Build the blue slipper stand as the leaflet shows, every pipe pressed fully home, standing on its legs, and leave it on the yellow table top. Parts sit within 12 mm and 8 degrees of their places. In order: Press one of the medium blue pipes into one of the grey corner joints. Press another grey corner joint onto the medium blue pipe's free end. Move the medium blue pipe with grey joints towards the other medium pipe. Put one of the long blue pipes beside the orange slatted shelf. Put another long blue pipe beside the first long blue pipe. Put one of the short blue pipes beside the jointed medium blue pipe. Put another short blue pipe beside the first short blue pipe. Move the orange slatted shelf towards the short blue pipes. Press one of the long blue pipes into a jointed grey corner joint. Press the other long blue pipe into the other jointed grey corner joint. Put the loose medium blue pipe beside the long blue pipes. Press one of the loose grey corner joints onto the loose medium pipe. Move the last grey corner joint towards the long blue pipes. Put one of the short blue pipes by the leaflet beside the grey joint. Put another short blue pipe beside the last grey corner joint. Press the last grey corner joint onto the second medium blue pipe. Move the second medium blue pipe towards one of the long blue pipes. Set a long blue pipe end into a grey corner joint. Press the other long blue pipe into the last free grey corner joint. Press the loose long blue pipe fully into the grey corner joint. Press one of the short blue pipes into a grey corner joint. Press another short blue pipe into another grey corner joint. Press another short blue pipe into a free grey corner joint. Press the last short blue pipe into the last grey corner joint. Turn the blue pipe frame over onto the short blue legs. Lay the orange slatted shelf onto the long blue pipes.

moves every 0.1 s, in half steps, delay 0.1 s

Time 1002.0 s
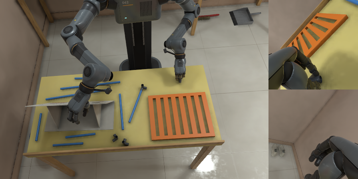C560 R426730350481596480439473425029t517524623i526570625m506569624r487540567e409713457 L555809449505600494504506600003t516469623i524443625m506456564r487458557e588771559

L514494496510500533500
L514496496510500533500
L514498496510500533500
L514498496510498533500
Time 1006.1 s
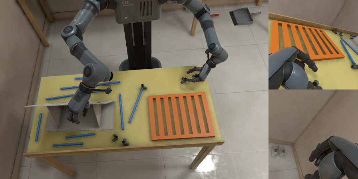C560 R426730350481596480439473425029t517524623i526570625m506569624r487540567e409713457 L570797444420556520511481598020t517479624i526428625m506456574r487460566e600764547

L510468498
L506482500
hold
L500500500
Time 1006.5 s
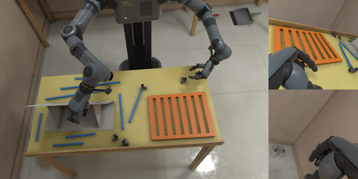C560 R426730350481596480439473425029t517524623i526570625m506569624r487540567e409713457 L572791444420556520511481597020t517479624i526428625m506456574r487460566e602763547

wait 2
Lt500504501i500495501m500500505
Lt500514502i501486502m500498521
Lt500525500i502474500m500477541
Lt500526498i502474498m500445543
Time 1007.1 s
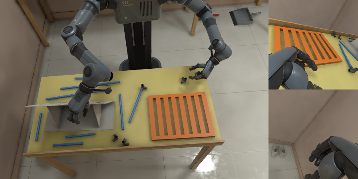C560 R426730350481596480439473425029t517524623i526570625m506569624r487540567e409713457 L572791444420556520511481597034t517488625i527419627m506456589r487460566e602763547

Lt500521496m500446527
Lt500511497i501490497m500464509
Lm500482500
Li500497499
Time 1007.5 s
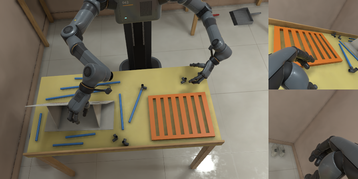C560 R426730350481596480439473425029t517524623i526570625m506569624r487540567e409713457 L572791444420556520511481597096t517512622i529396624m506400625r487460566e602763547

hold
hold
hold
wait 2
L499500501497502497500t500489502i499508502m500504500
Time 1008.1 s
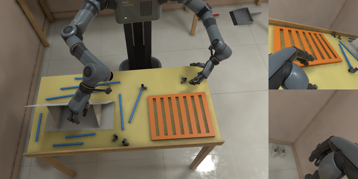C560 R426730350481596480439473425029t517524623i526570625m506569624r487540567e409713457 L572791444420556520511481597096t517513622i529393623m506393625r487460566e602763547

L497500500495506493500t500484502i499514502m500509500
L494500500492508488500t500483502i499515501m500511500
L494500500489512482500t500487501i499511500m500511500
L492500500487516475500t500488500i499510500m500512500
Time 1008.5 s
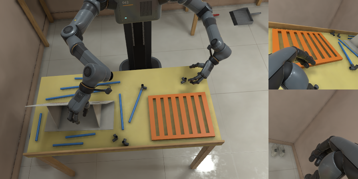C560 R426730350481596480439473425029t517524623i526570625m506569624r487540567e409713457 L572792444426564522516485598071t517495624i528410625m506405625r487460566e602762547

L490500502484518473500t500487500i499511500m500512500
L489500503483518471500t500487500i499510500m500512500
L489502503481518473500t500491500i499510500m500512500
L487502502481518473500t500498500i500505500m500512500
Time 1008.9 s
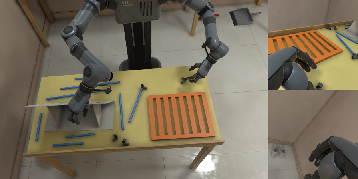C560 R426730350481596480439473425029t517524623i526570625m506569624r487540567e409713457 L570793444444580521526493596043t517480624i526422625m506420625r487460566e604760547

L489502503483518471500t500498500i500505500m500505500
L490502502483518471500t500500499
L490502502484518473500t501495499i500505499m500501499r500500499
L489502503484518473500t500499500i500501500m500502500r500500501
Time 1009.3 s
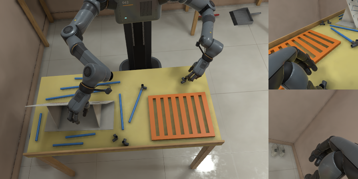C560 R426730350481596480439473425029t517524623i526570625m506569624r487540567e409713457 L569794445466593516538498592035t517478623i526428625m506425625r487460566e606758547

L487502502481518473500
L488502505481518473500i500499500r500500501
L488504505484518473500t500501500
L490504505486516474500
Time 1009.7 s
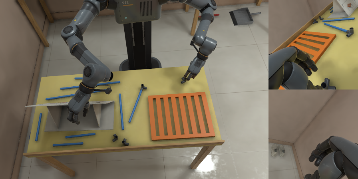C560 R426730350481596480439473425029t517524623i526570625m506569624r487540567e409713457 L567795445487599507550500586034t517478624i526428625m506427625r487460567e607756548

L492502503487514478500
L493502502491510486500
L497502500494506492500
hold
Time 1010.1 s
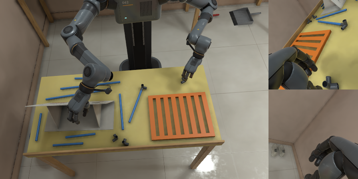C560 R426730350481596480439473425029t517524623i526570625m506569624r487540567e409713457 L566795445499600500557500582035t517479624i526428625m506427625r487460567e608755549

hold
L499504501500500500500
L497512503500502500500
L497522503
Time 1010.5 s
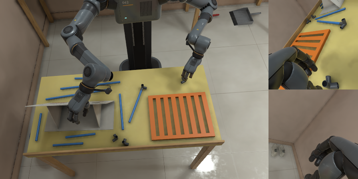C560 R426730350481596480439473425029t517524623i526570625m506569624r487540567e409713457 L566796446500600500558500582035t517479624i526428625m506427625r487460567e608755549

L497528503
L499530504
L499532504499502499500
L497530503
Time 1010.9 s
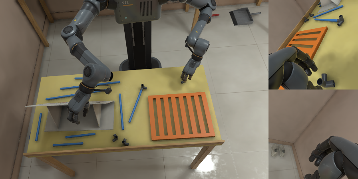C560 R426730350481596480439473425029t517524623i526570625m506569624r487540567e409713457 L565803446500600500558500581035t517479624i526428625m506427625r487460567e607756550

L499526501500500500500
L500522500
L500520500
L500514500
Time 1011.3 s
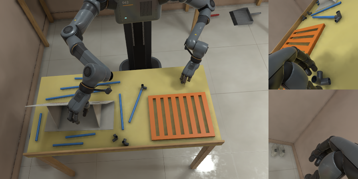C560 R426730350481596480439473425029t517524623i526570625m506569624r487540567e409713457 L565808446500600500558500581035t517479624i526428625m506427625r487460567e605758550

L500508500
L500504500
hold
hold
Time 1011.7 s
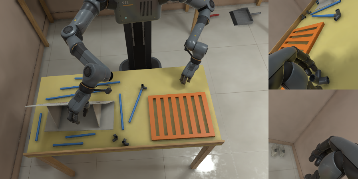C560 R426730350481596480439473425029t517524623i526570625m506569624r487540567e409713457 L565809446500600500558500581035t517479624i526428625m506427625r487460567e605758550

hold
L500502500
L500504500
hold
L501504501
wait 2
L501500501
L501496501t500497500i500502501m500503500
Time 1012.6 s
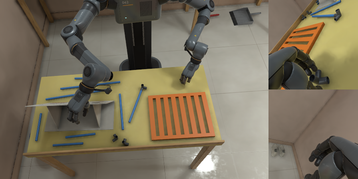C560 R426730350481596480439473425029t517524623i526570625m506569624r487540567e409713457 L565809446500600499558501581034t517479624i526428624m506427625r487460567e605758551

L500494500t500494500i500504500m500506500
Li499505500
Lt500495500i499507500m500506500
L500500500t500496500m500506500
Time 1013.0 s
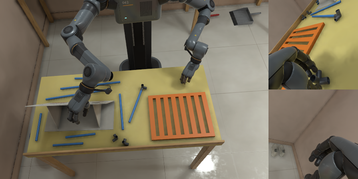C560 R426730350481596480439473425029t517524623i526570625m506569624r487540567e409713457 L565809446500600500558500581024t517474624i525432625m506433625r487460567e605758550

Lt500496500i499506500m500506500
Lt500495500i499507500m500506500
Lt500495500i499507500m500506500
Lt500495500i499507500m500506500
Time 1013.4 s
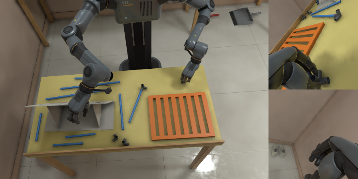C560 R426730350481596480439473425029t517524623i526570625m506569624r487540567e409713457 L565809446500600500558500581012t517469624i525440625m506440625r487460567e605758550

Lt500498499i500503499m500501499
Lt501490497i500505498m500503498r500500498
Lt502483494i499508496m500506496r500500497
Lt502479493i499510496m500509496r500500497
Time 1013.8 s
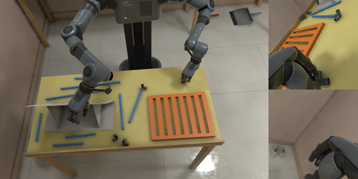C560 R426730350481596480439473425029t517524623i526570625m506569624r487540567e409713457 L565809446500600500558500581009t517468624i524442625m506442625r487460566e605758550

Lr500500497
Li499511496m500510495r500500497
Lr500500497
Lr500500497
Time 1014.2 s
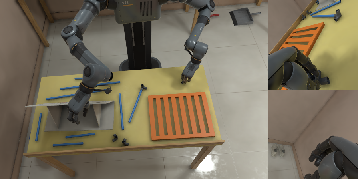C560 R426730350481596480439473425029t517524623i526570625m506569624r487540567e409713457 L565809446500600500558500581007t517466623i524443625m506442624r487460562e605758550

R501500501
R510502504500504500500 Lm500509496r500499497
R525504509500510500500
R549508517500518500500
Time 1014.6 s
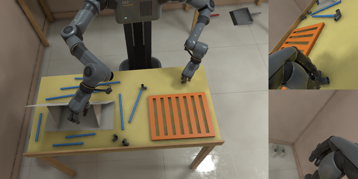C560 R427730351481596480438473427029t517524623i526570625m506569624r487540567e411713457 L565809446500600500558500581007t517466623i524443625m506442624r487459559e605758550

R571514523500524500500 Lr500499499
R589518529501530501500
R598524534503536500500
R591536536503534497500 Lr500499499
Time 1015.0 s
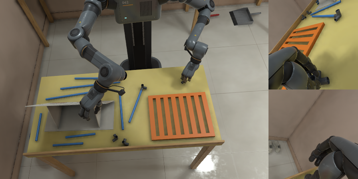C560 R443733356477596484425473440029t517524623i526570625m506569624r487540567e425715452 L565809446500600500558500581007t517466623i524443625m506442624r487458557e605758550

R580550537503530494500e570514490
R563566537504526493500
R553578537505524488500
R547590537505522486500
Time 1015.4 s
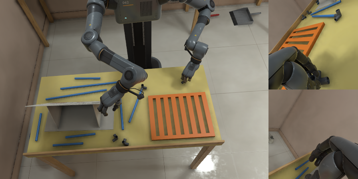C560 R460745365479597491412477458029t517524623i526570625m506569624r487540567e438721451 L565809446500600500558500581007t517466623i524443625m506442624r486457557e605758550

R545592537505520486500
R543592536505518486500
R543592536505518486500
R543592539505520486500e526538513
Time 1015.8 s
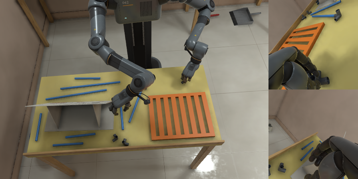C560 R470765372489599496405488471029t517524623i526570625m506569624r487540567e444731454 L565809446500600500558500581007t517466623i524443625m506442624r486457557e605758550

R542590537504520487500
R536584538504522490500
R529574539504526490500e520520510
R519562539503532494500e512504505
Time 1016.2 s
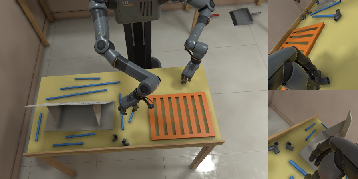C560 R478784381498600499401498486029t517524623i526570625m506569624r487540567e449738456 L565809446500600500558500581007t517466623i524443625m506442624r486457557e605758550

R511550539500534497500e507502501
R507544541501536499500e509506502
R504540538501536499500e507502501
R503536535503534500500e507496501
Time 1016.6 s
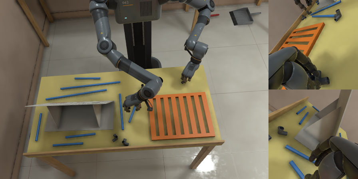C560 R481795389500600500401500513029t517524623i526570625m506569624r487540567e451738457 L565809446500600500558500581007t517466623i524443625m506442624r486457557e605758550

R502528531501530501500e506498500
R501520523500522500500e501502501
R501514514501512499500e501502501
hold
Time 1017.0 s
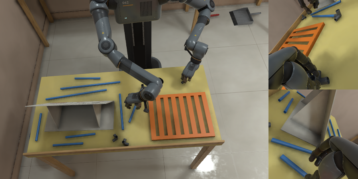C560 R481801395500600499405500531029t517524623i526570625m506569624r487540567e451738457 L565809446500600500558500581007t517466623i524443625m506442624r486457557e605758550

hold
R500500500500500500500
hold
hold
R499506499
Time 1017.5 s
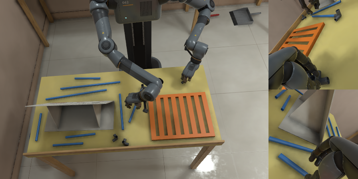C560 R481802395500600500405500533029t517524623i526570625m506569624r487540567e451738457 L565809446500600500558500581007t517466623i524443625m506442624r486457557e605758550

R497514497500502500500
R494524497
R494532497500502500500
R496536496500502500500
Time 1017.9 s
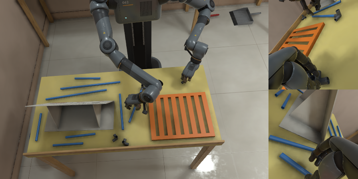C560 R480807395500600500406500534029t517524623i526570625m506569624r487540567e454740458 L565809446500600500558500581007t517466623i524443625m506442624r486457557e605758550

R497536497
R500532500
R500526500
R500518500
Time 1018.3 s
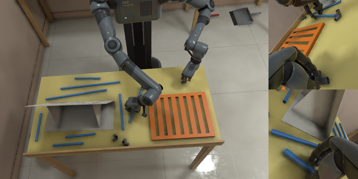C560 R480813394500600500406500534029t517524623i526569624m506569624r487540567e460741461 L565809446500600500558500581007t517466623i524443625m506442624r486457557e605758550

R500516500
hold
Rt500502500i500499500m500498500
Rt500504500i500496500m500496500
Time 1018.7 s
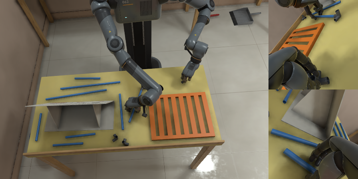C560 R480813394499600499406499534028t517525623i526569624m506569624r487540567e462741461 L565808447500600499558500581007t517466623i524443625m506442624r486457557e605758550

Rm500496500
Rt500504500m500496500
Rt500505500i500496500m500496500
Ri500495500m500496500
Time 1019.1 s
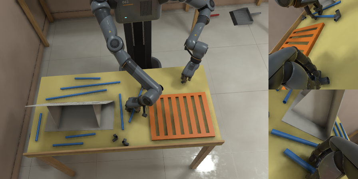C560 R480813394499600499406500535024t516526624i525569625m506564624r487540567e462741461 L565808447500600499558500581007t517466623i524443625m506442624r486457557e605758550

Rt501505500m500495500
Rt501506500i499494500m500495500
R501516501t501506500m500495500
Rt500507499i499493499m500495500
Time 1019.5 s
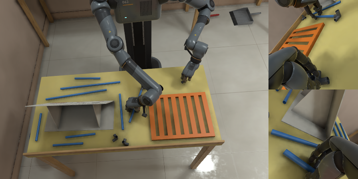C560 R479813394499600499406499535016t517530624i525567625m506558624r487540567e462741461 L565808447500600499558500581007t517466623i524443625m506442624r486457557e605758550

Rt500506499i499492499m500495500
Rt500501499m500500499
Ri499493499m500501499
Ri500495500
